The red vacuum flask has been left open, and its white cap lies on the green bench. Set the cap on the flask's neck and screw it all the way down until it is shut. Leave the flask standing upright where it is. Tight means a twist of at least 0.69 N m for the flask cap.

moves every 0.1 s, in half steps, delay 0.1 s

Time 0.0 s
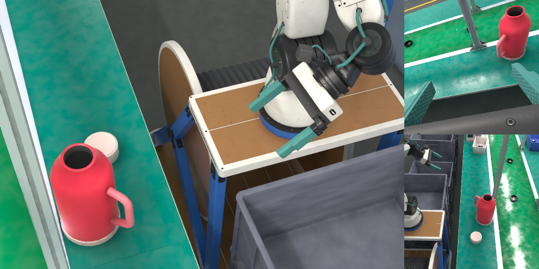C553 R536741435425557466463507593110

hold
R492506498499502496500
R477514494498506487500
R454526493496512476500
R431542491494518466500
R416548494489522459500
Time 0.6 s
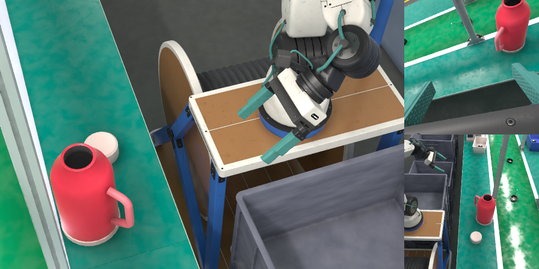C553 R526747433434569470474516595110

R410548499485526460500
R405546506480528463500
R398546516476532465500
R395544530473534470500
R395542545470538477500
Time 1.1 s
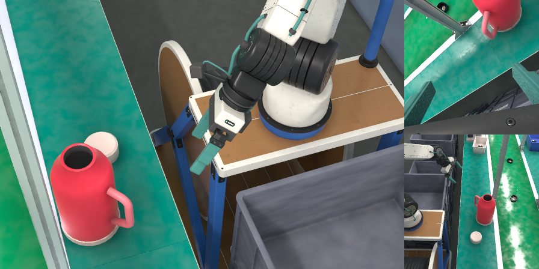C553 R499760436453583470510538592110

R400536559468542485500
R406534571472544490500
R412536584474544494500
R420538593478546496500
R428542600485546496500
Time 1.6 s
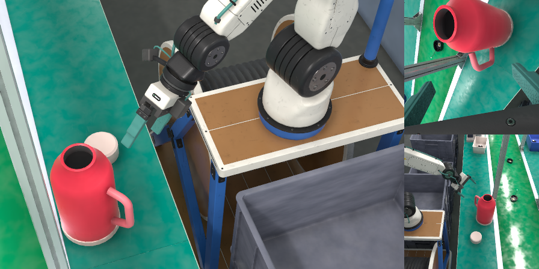C553 R473770456449580468548557566110

R433548601492546491500
R439558599495544486500
R444570596501538477500
R449584588506532469500
R451594574510526462500
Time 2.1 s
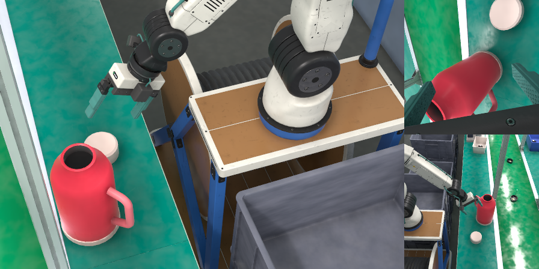C553 R457787482455588485578547541110

R458604562511520456500
R466612550512514453500
R474612540513508455500
R483602528510506462500
R491586518505504472500
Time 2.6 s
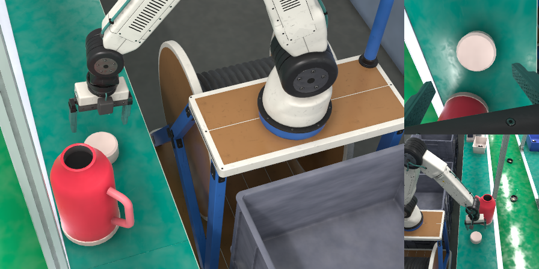C553 R448817495493600498594507533110

R496560508503502486500
R499534503501502494500
R501514502
hold
hold
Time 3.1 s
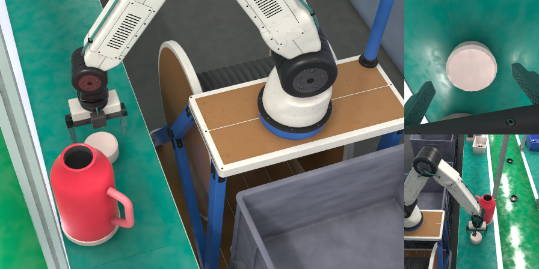C553 R447826496500600500595500532110

R499520498
R502542499
R502554499
R500556500
R500544500
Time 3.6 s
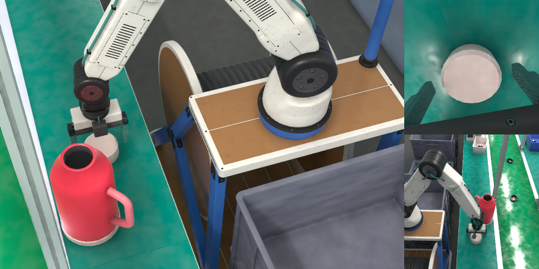C553 R447837496500600500595500532110

R500526500
R500512500
hold
hold
R500498500500500500460
R500500500502500499460
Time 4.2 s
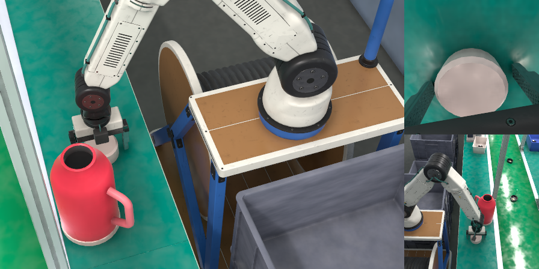C553 R447841496500600500595500532110

R500500500500500500460
R500500500500500500460
R501498502500500500460
R500500500500500500490
R500500500500500500490
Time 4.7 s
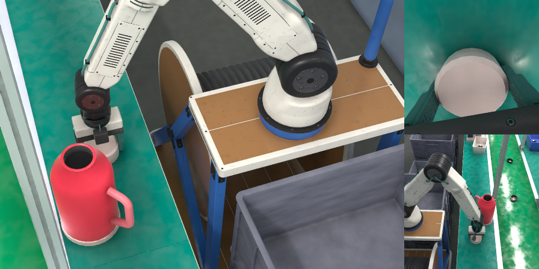C553 R447841496500600500595500532083

R500500500500500500490
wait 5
R500480500
R500456500
R501422497500494500500
R499394496500488500500
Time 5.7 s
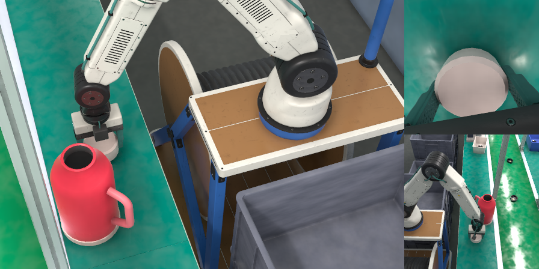C553 R447834496500600500595500533083

R500376493500480500500
R500372486500472500500
R500372478502466499500
R500374471501464497500
R499378460499462498500
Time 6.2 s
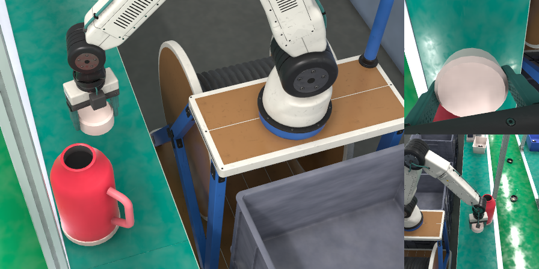C553 R447796491500600500582500558083

R498384448500458500500
R498396429500456500500
R497410413499454498500
R497438396499450498500
R497466386499448498500
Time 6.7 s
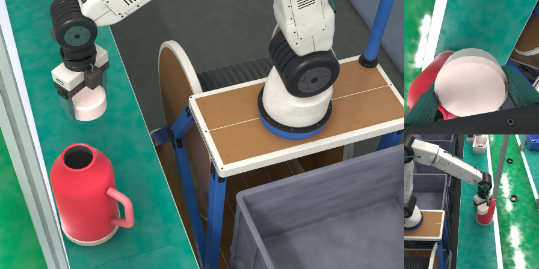C553 R447771473500600500554500584083

R495494390500452500500
R495514404498460501500
R497520435497472499500
R499518462497484499500
R499510484498494501500
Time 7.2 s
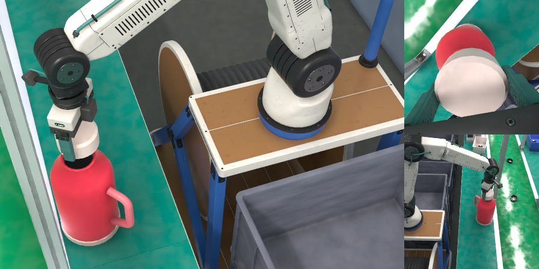C553 R446771448500600500519500598083

R499504496500498500500
hold
hold
R498516501
R496530501
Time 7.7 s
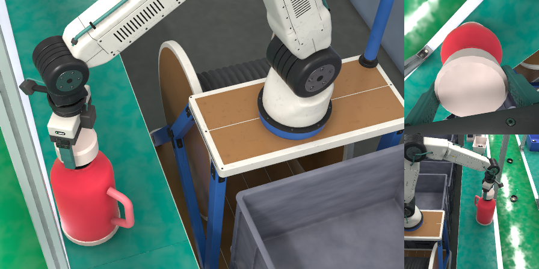C553 R446772447500600500517500598083

R497532499
R500528500
R500522500
R500518500
R501514502
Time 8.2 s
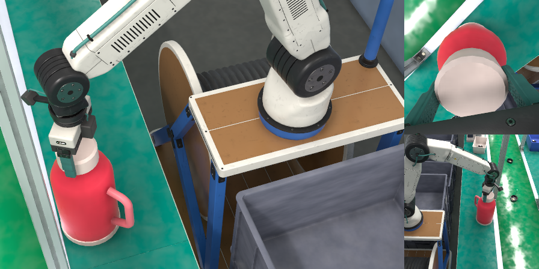C553 R446780447500600500518500598083

R500510500
R500508500
hold
hold
R500508500500526500500
R500508500500552500500
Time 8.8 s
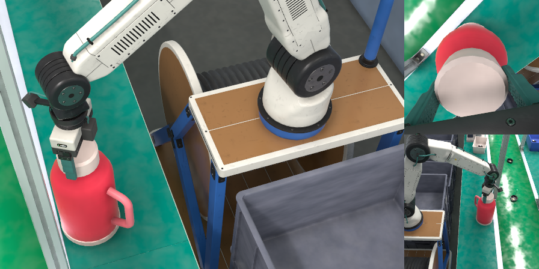C553 R446781447500600500520500598083

R500508500500576500500
R500508500500596500500
R500508500500604500500
R498508501500606500500
R498508501500606500500
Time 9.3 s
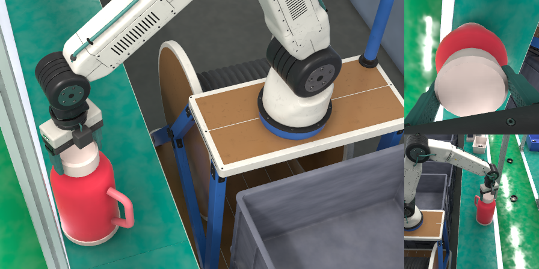C553 R446781447500600500586500552083

R498508501500606500500
R498508501500604500500
R498508501500604500500
R498508501500606500500
R498508501500606500500
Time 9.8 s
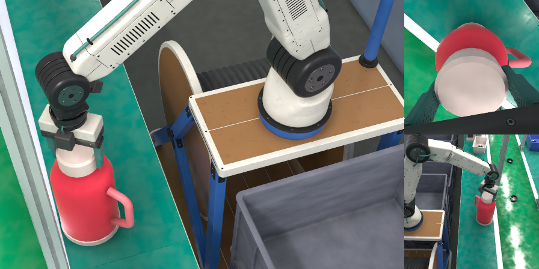C553 R445781447500600500590500456083

R498508501500606500500
R500508500500606500500
R501510502500606500500
R501512502500606500500
R501516502500604500500
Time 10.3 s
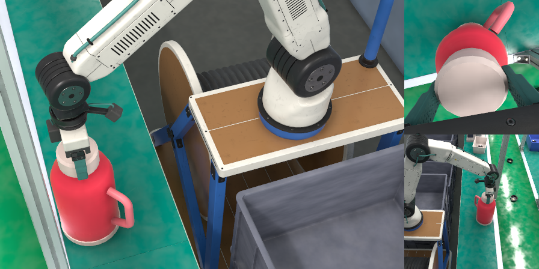C553 R445782447500600500511500401083

R501520502500604500500
R501524502500606500500
R501526502500606500500
R501526502500606500500
R501526502500604500500
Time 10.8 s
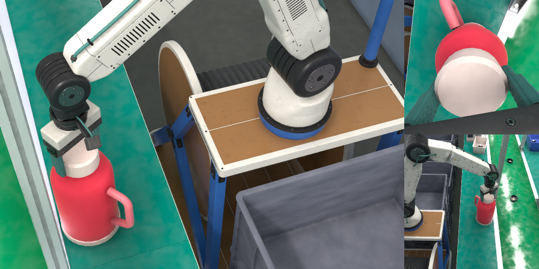C553 R445782447500600500416500445083

R501526502500596500500
R501526502500586500500
R503526501500572500500
R503526501500562500500
R503526501500550500500
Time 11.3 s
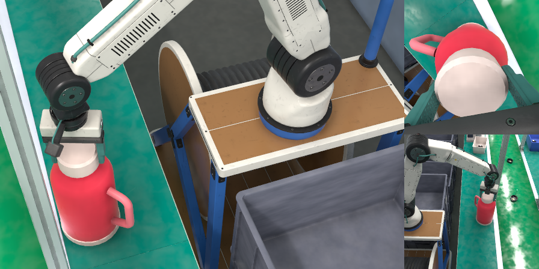C553 R446782447500600500400500508083

R501526502500538500500
R501526502500526500500
hold
hold
hold
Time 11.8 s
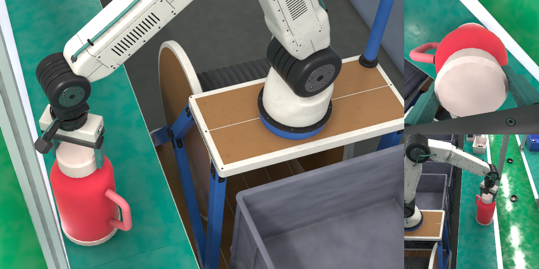C553 R446782447500600500403500526083

R500514500500506500500
R500504500500502500527
R500502500500500500500
hold
R500500500
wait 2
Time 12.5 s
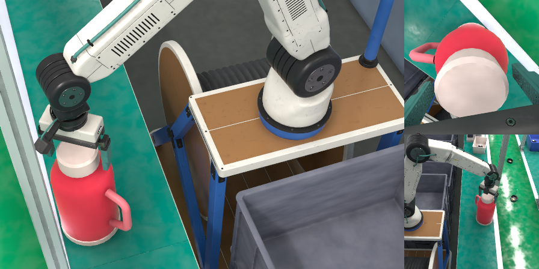C553 R446782447500600500403500526110

R500498500
R500484500
R500466500
R504438502498500504500
R508418504494500509500
R512416507487500523500
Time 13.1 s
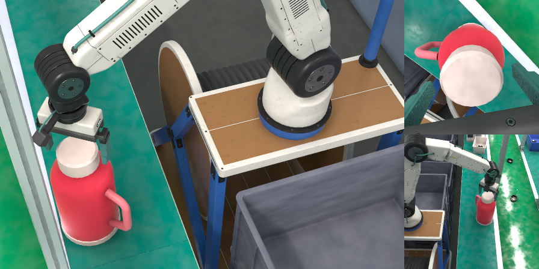C553 R446769448496600498403497526110

R516428509480500538500
R523436513474500544500
R530444516474500547500
R534456518476500543500
R534466518480500535500
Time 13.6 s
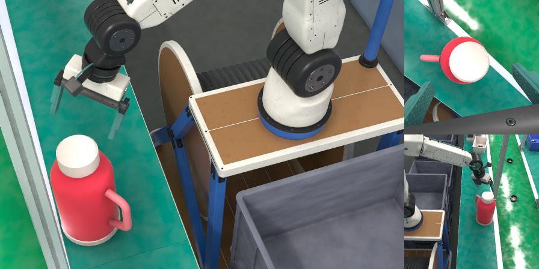C553 R452754451461590479410468529110

R525478515487500523500
R516488509491500516500
R505496504
hold
hold
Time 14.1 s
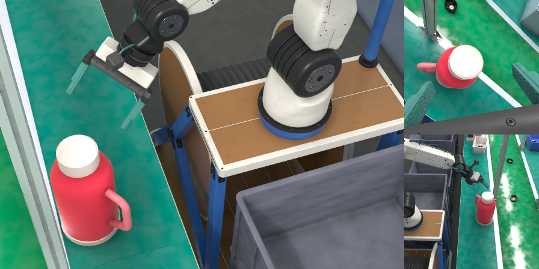C553 R457749454447580470416457533110

R500498500
hold
hold
hold
hold
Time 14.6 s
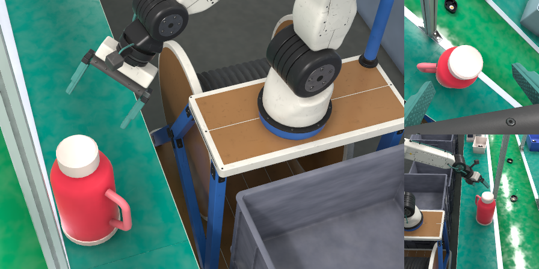C553 R457749454447580471416457533110

hold
hold
hold
hold
hold
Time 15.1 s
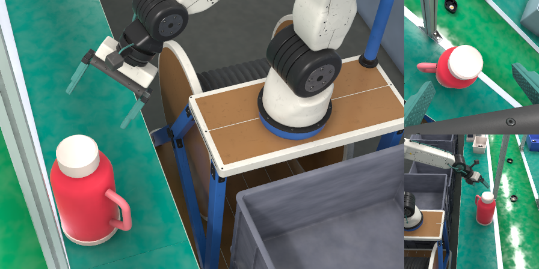C553 R457749454447580471416457533110

done
